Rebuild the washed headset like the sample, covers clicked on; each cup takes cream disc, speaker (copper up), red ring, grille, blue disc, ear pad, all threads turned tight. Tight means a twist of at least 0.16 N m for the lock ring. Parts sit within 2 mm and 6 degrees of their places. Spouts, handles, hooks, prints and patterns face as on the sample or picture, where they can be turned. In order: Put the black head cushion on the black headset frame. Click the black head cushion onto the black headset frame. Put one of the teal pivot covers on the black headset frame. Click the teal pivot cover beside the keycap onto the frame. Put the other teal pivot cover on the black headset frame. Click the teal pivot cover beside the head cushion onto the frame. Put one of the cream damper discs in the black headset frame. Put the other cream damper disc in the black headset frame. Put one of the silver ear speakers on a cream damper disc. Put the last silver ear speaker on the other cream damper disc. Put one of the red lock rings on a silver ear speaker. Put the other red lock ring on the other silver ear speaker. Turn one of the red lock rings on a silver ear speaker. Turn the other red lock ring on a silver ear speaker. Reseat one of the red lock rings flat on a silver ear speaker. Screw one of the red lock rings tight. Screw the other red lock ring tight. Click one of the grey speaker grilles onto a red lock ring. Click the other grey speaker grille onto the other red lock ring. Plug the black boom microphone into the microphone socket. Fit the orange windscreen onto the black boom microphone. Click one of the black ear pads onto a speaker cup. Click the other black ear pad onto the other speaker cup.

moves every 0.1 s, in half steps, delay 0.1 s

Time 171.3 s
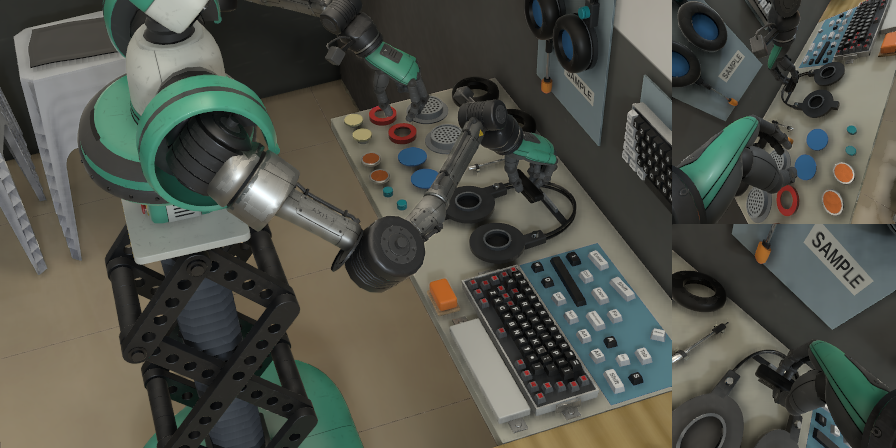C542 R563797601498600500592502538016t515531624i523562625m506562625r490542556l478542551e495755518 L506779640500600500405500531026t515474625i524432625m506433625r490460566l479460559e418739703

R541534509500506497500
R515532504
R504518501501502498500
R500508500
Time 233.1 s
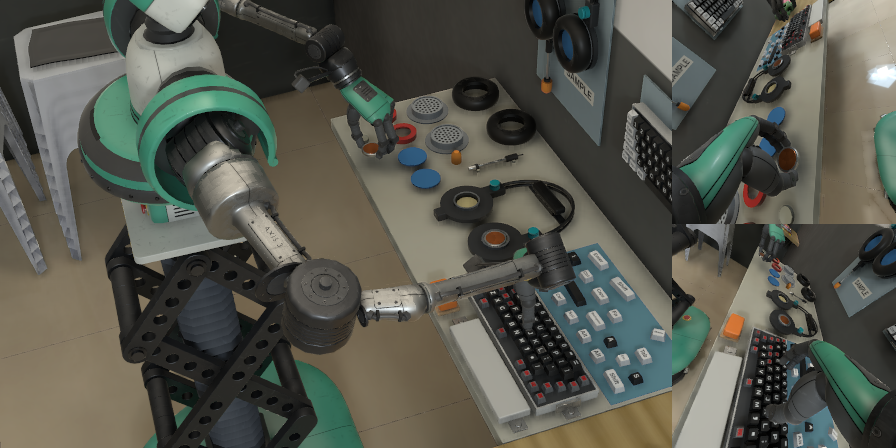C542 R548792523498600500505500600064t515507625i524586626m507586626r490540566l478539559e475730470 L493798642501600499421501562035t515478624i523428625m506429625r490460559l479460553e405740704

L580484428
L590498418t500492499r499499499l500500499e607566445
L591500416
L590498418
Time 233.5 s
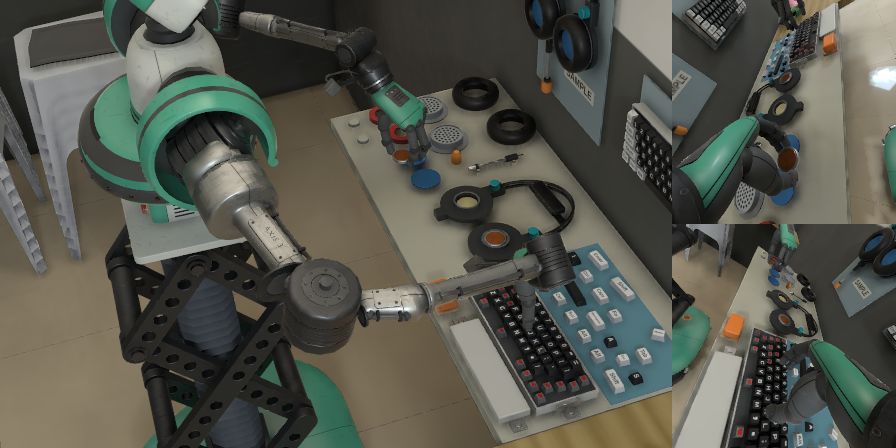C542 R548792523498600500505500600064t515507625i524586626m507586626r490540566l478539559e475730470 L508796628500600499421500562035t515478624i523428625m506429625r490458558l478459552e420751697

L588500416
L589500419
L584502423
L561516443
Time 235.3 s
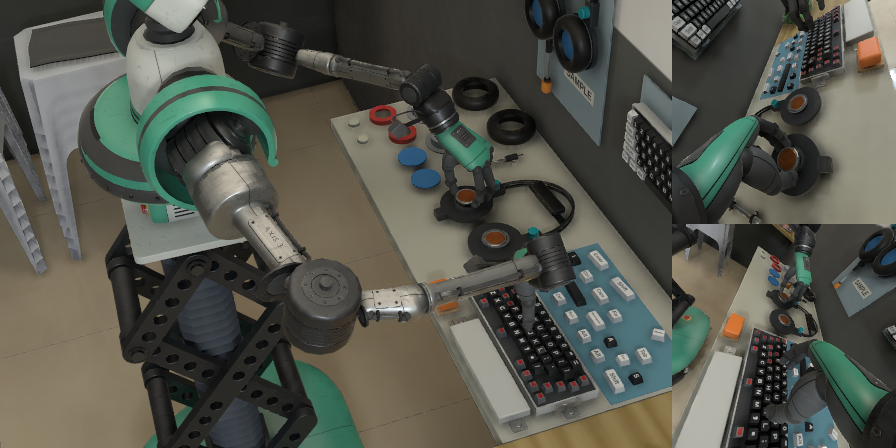C542 R548792523498600500505500600064t515507625i524586626m507586626r490540566l478539559e475730471 L534802604500600499421501561035t514479625i524429626m506429625r490458558l478459552e448760672

L499498502
hold
hold
hold
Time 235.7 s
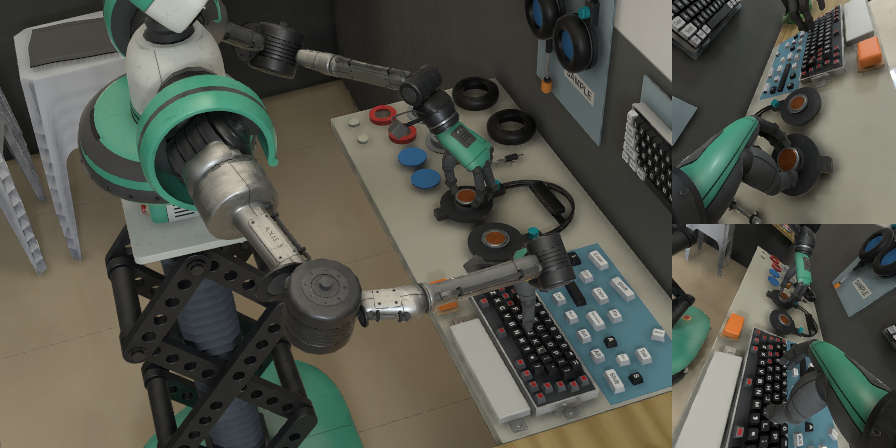C542 R548792523498600500505500600064t515507625i524586626m507586626r490540566l478539559e475730471 L534802605500600499421501561035t514479625i524429626m506429625r490458558l478459552e448760672

hold
L500498500t501493499i500502500m500503500
Lt500497500i500501500m500501500
Lt500501500i500499500m500499500
L498498499
Lt500502500i500498500m500498500
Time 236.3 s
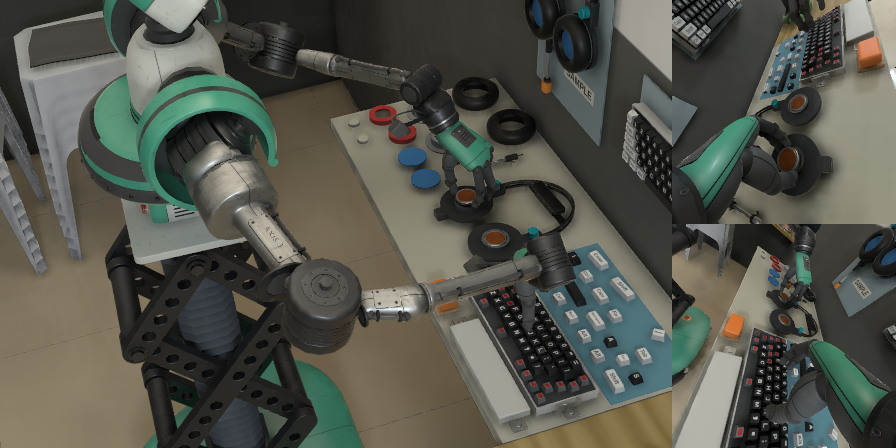C542 R548792523498600500505500600064t515507625i524586626m507586626r490540566l478539559e475730471 L534802605500600499421500561037t514480625i524428626m506428625r490458558l478459552e448760672

Lt500502500i500498500m500498500
Lt500504500i500496500m500496500
Lt501503500m500498500r500501503l500500502
Lr500501504l501503503
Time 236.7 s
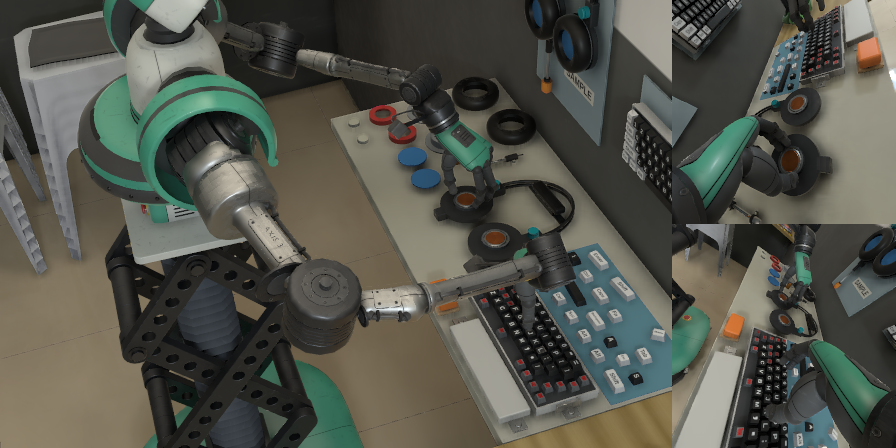C542 R548792523498600500505500600064t515507625i524586626m507586626r490540566l478539559e475730471 L533802604500600499421500561042t514482625i524425626m506425625r490458558l478459552e448760672

L500496500t501500500l501502505
L499480502500496500500
L497462508500490500500t501501500i500499500m500498500r500500502l500500503
L481464541501478498500t500507500i500493500m500492500r500500502l500500503
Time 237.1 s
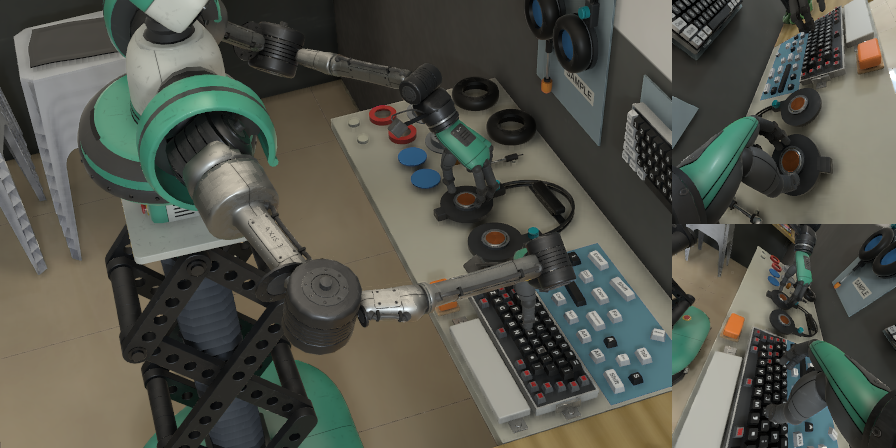C542 R548792523498600500505500600064t515507625i524586626m507586626r490540566l478539559e475730471 L533799605500600499420501560045t515483625i524423626m506424625r490459562l479461557e448759673

L464480581501468498500t500509500i500491500m500490500r500500502l500500502
L451492608500462500500r500500502
L447496616500460500500r500500502
L447500616500460500500
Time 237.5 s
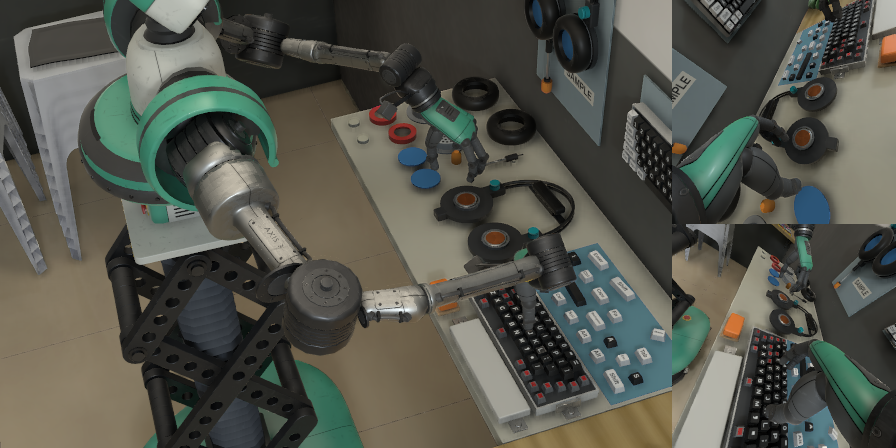C542 R548792523498600501505500600064t515507625i524586626m507586626r490540566l478539559e475730471 L527795619501600499410501543061t515491625i524415626m506415625r490459564l478461559e439759682

L447500616500460500500
L447500616502460501500
L447500616502460501500
L448504611502460501500
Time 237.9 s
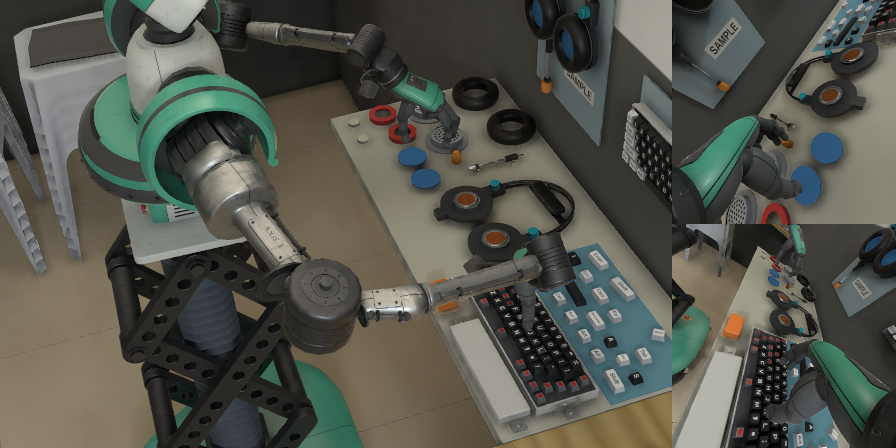C542 R548792523498600501505500600064t515507625i524586626m507586626r490540566l478539559e475730471 L517795643502600499401502515063t515492625i524414626m506414625r490459565l478461559e421755694

L454510601500460500500e433454535
L468528569500466500500
L485540536502474501500
L495538514502484501500
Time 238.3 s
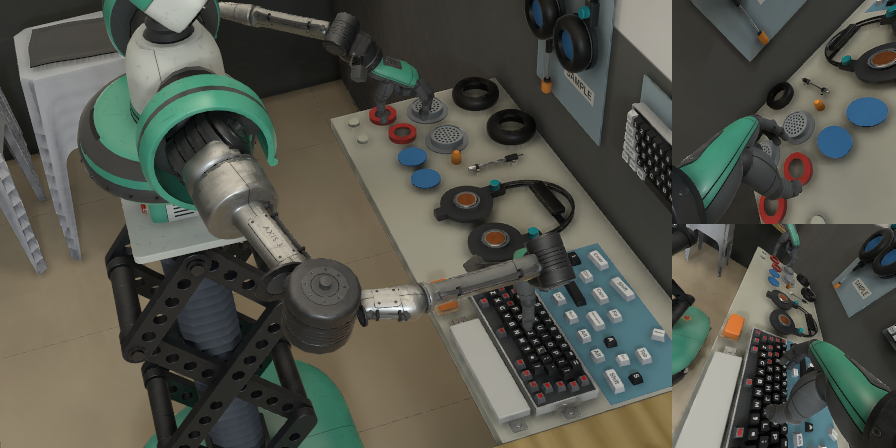C542 R548792523499600500505500600064t515507625i524586626m507586626r490540566l478539559e475730471 L508798663502600499401502487063t515492625i524414626m506414625r490459565l478461559e407747701

L499522502
L500508500500498500500
L500502500
hold
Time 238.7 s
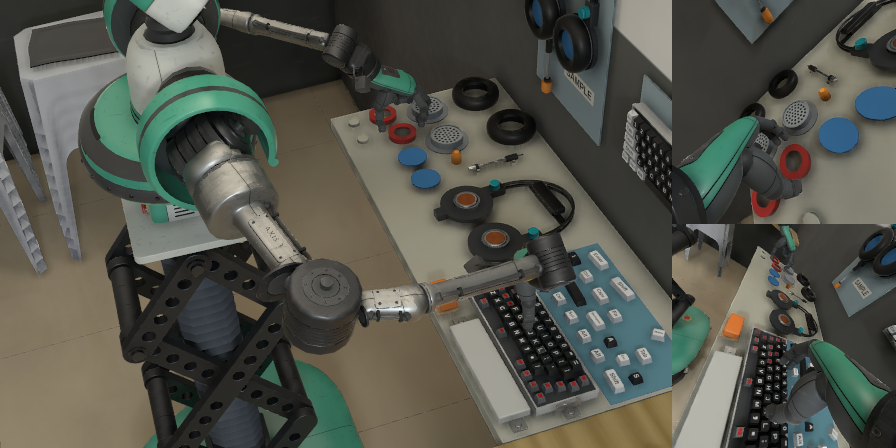C542 R548792523498600500505500600064t515507625i524586626m507586626r490540566l478539559e475730471 L507803665502600500402501480063t515492625i524414626m506414625r490459566l478461559e406749700

hold
hold
L500508500
L500518500500500503500
L498522499
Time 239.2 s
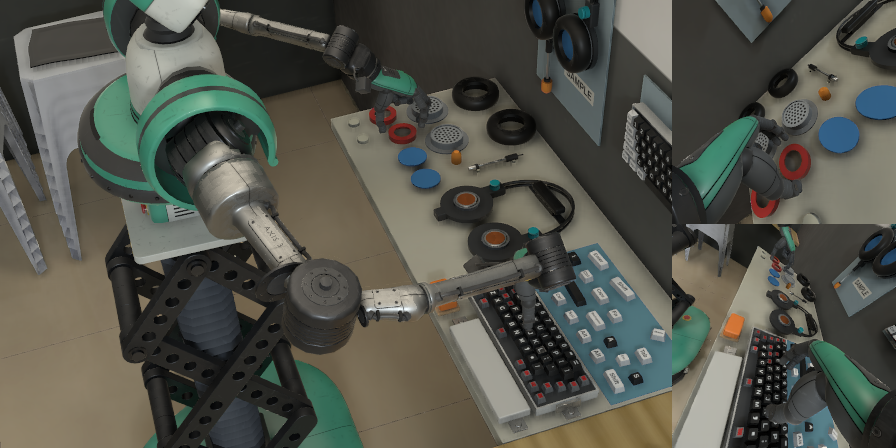C542 R548792523498600500505500600064t515507625i524586626m507586626r490540566l478539559e475730471 L507804665501600500402501480063t515492625i524414626m506414625r490459566l478461559e406750699

L501520498i500501500m500503500
L500514500t500498500i500503500m500505500
L500508500m500505500
Li500504500m500505500
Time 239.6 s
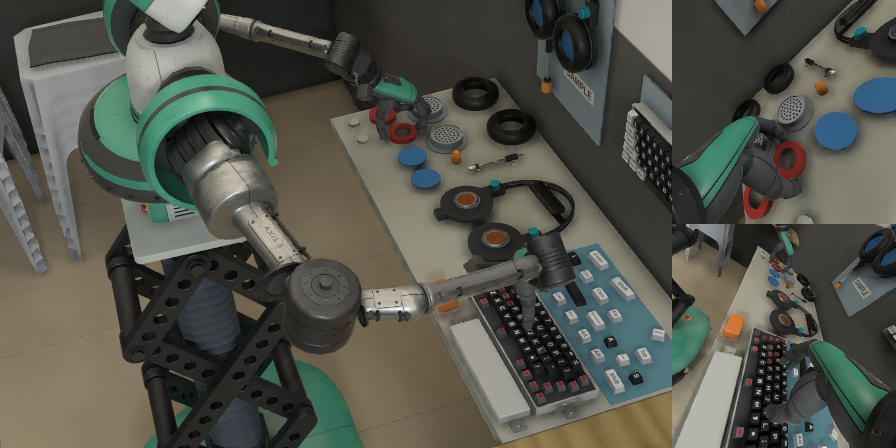C542 R548792523498600500505500600064t515507625i524586626m507586626r490540566l478539559e475730471 L507808665500600500402500480060t515492625i524416626m506418625r490459566l478461559e406751698

L498502499t500498500m500505500
Li500504500m500505500
Lt500497500i500505500m500505500
Lt501502500m500501500
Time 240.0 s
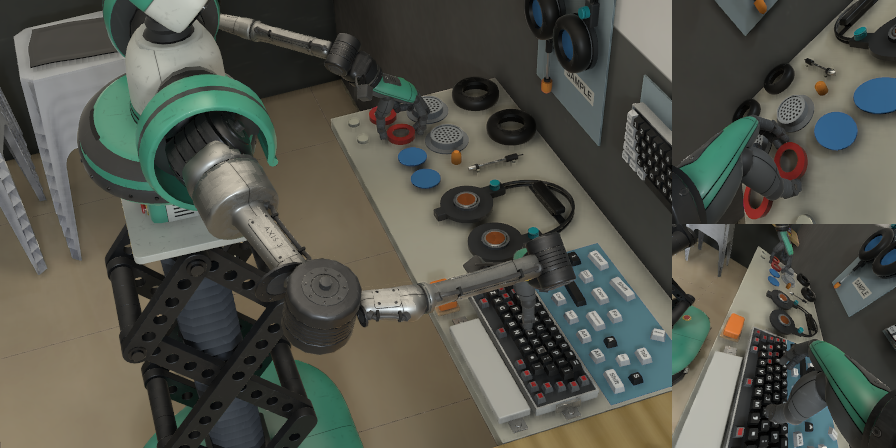C542 R548792523498600500505500600064t515507625i524586626m507586626r490540566l478539559e475730471 L507808665501600500402501480056t514491625i524418626m506422626r490459566l478461559e406751698

Li500505500
Li500506500
hold
Lt500501500i499506500
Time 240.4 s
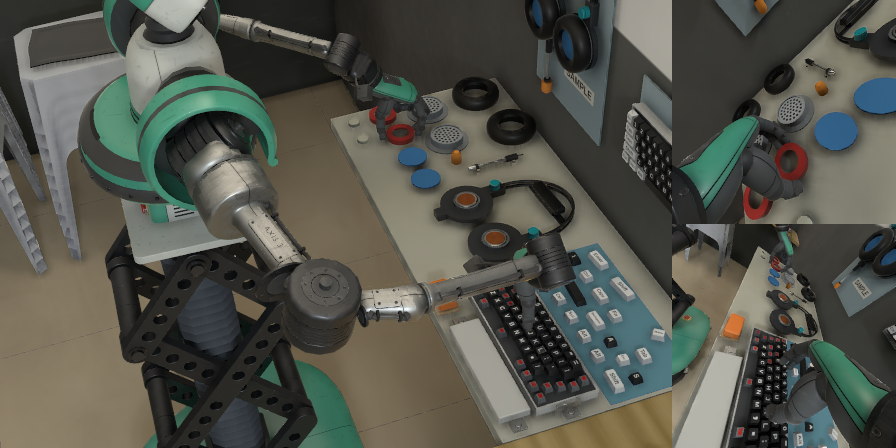C542 R548792523498600500505500600064t515507625i524586626m507586626r490540566l478539559e475730471 L507808665501600500402501480055t515493625i524423626m506423626r490459566l478461559e406751698

L498502499499500502500t500500499i499502500m500501500
Lt500494500i499504499m500503499r500500499
Lt500490500i500505499m500505499r500500497l501500497
hold
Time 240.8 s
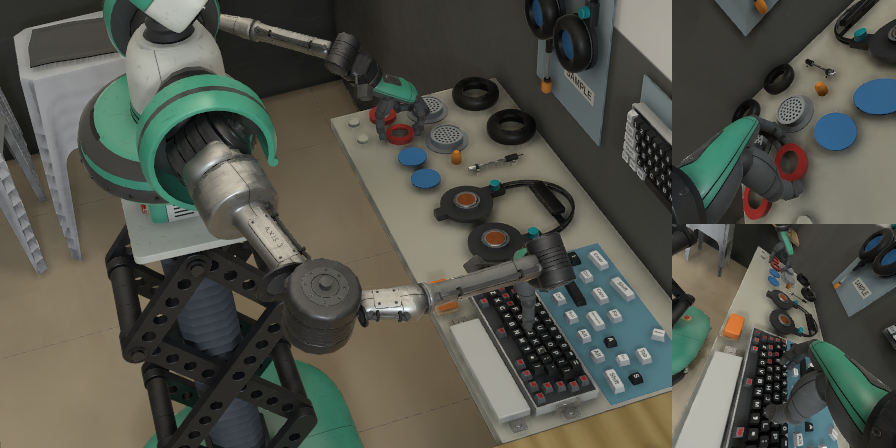C542 R548792523498600500505500600064t515507625i524586626m507586626r490540566l478539559e475730471 L507808664501600500402500480054t515493624i524424626m506424625r490459565l478461559e406751698

Lt500491500i500507499m500505499r500500497l501499497
Lr500500497l501499497
L498498499i499507499
L498482499r500500497l500500498
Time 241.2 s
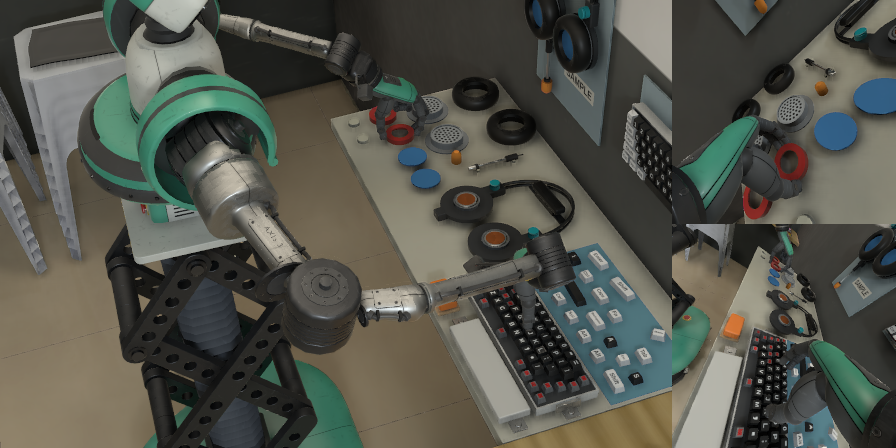C542 R548792523498600500505500600064t515507625i524586626m507586626r490540566l478539559e475730471 L507808665500600500402500480052t515492625i524424625m506425625r490459561l479460555e406751698

L502460497500504500500r500499497l500500498
L513442477500512500500
L521440449500520500500
L536460417500524500500t501491499r500499498l500499499
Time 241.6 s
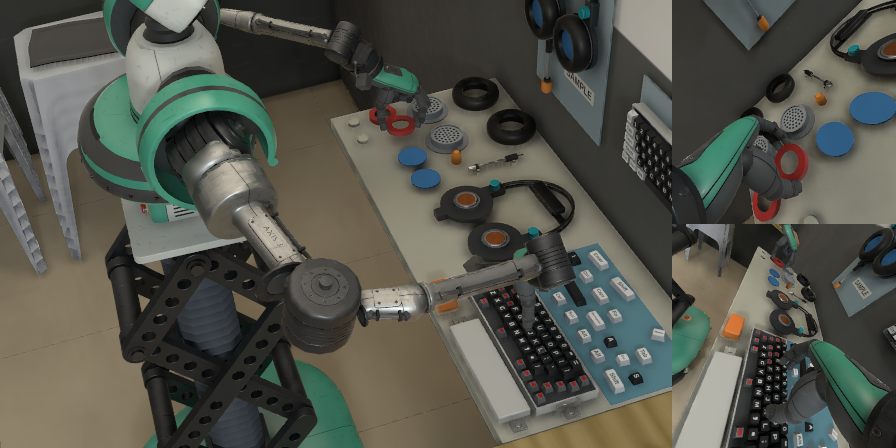C542 R548792523498600500505500600064t515507625i524586626m507586626r490540566l478539559e475730471 L508799661500600500401500485052t515492625i524425625m506426625r490459558l479460553e408750699

L547484392500524500500
L552498379499524502500
L553500377499524502500t501490500i500505499m500503499r500499499l500499499e589536442
L552500379500524500500
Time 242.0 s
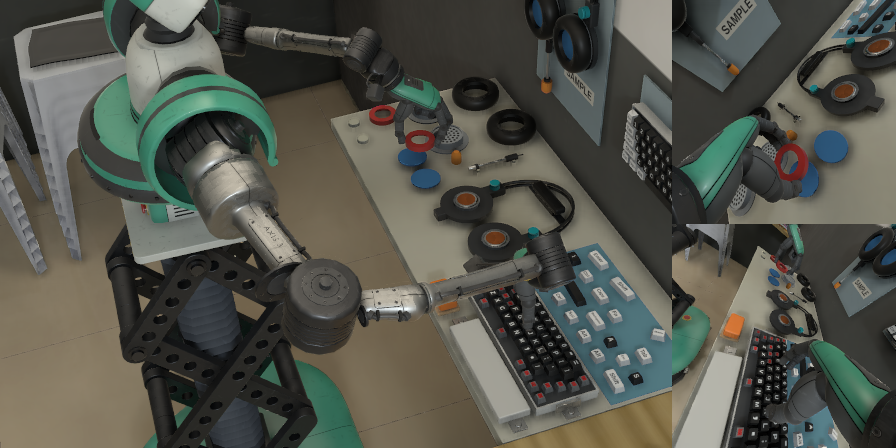C542 R548792523498600500505500600064t515507625i524586626m507586626r490540566l478539559e475730471 L518796639499600499400499503052t515492624i524425625m506426625r490458557l478459552e422758691

L551500380500524497500
L549500379498526499500
L551500380500524500500
L552500379500524500500
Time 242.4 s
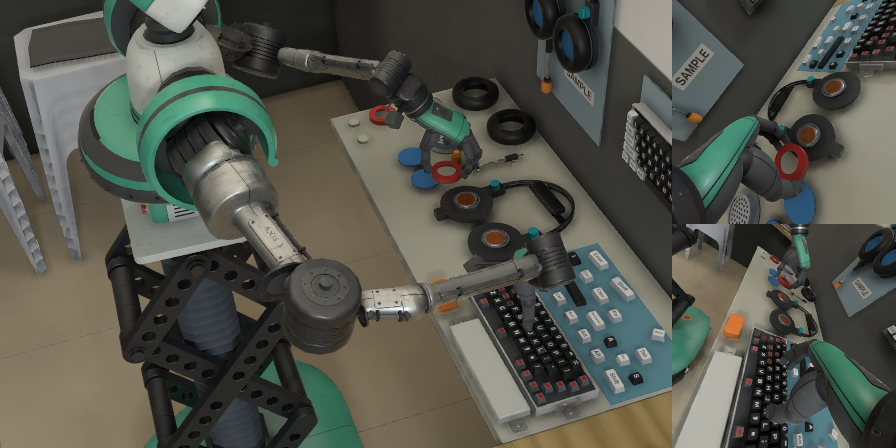C542 R548792523498600500505500600064t515507625i524586626m507586626r490540566l478539559e475730471 L528796613499600499402499521052t515492624i524425625m506426625r490457556l478458551e440762677

L552500379498524499500
L552500379498524499500e566482417
L549502386498524499500e560476418
L536512412498520499500e541482433
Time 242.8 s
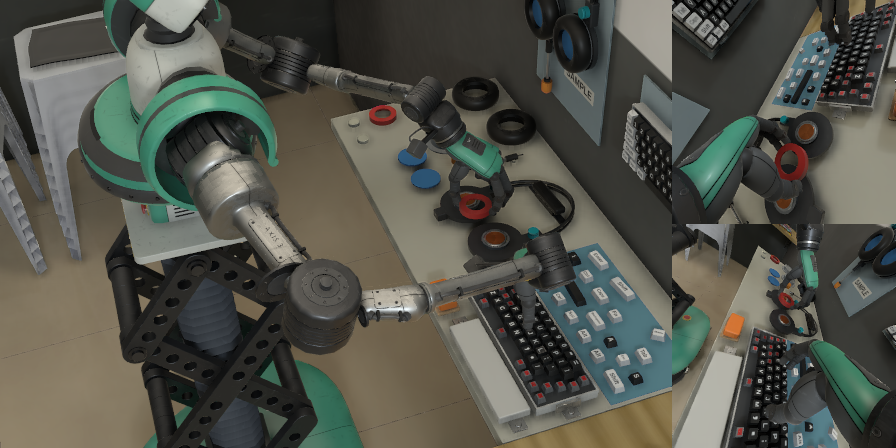C542 R548792523498600500505500600064t515507625i524586626m507586626r490540566l478539559e475730470 L540796585499600500408499540052t515492624i524425625m506426625r490457556l478458551e458759655

L524524445498514499500
L511526476498508499500
L505518494498504499500
L499510502498502499500
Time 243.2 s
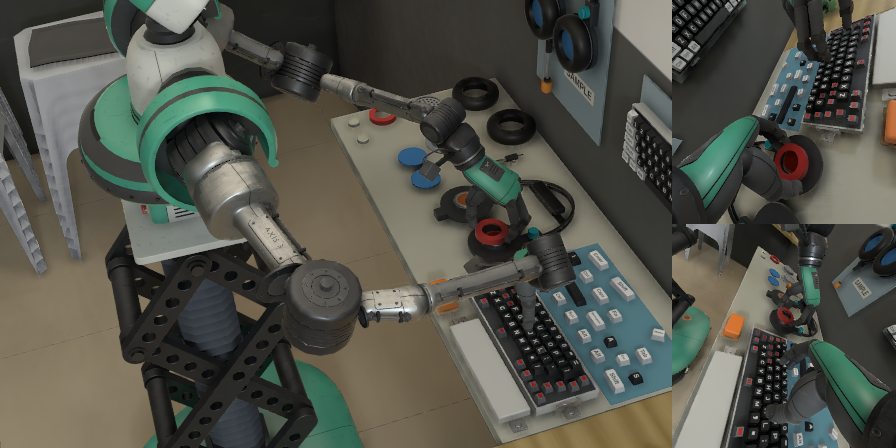C542 R548792523498600500505500600064t515507625i524586626m507586626r490540566l478539559e475730470 L543801577499600500412499547052t515492624i524425625m506426625r490457556l478458551e461758648

hold
hold
hold
Lt502491500
hold
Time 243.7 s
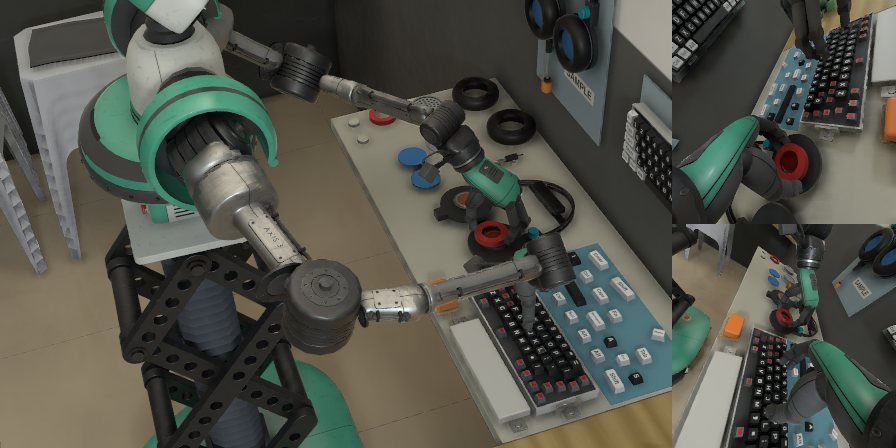C542 R548792523498600500505500600064t515507625i524586626m507586626r490540566l478539559e475730470 L543801577499600499412500547052t515492624i524425625m506426625r490457556l478458551e461758648

hold
L502500501
L503504500500500497500
L503506500
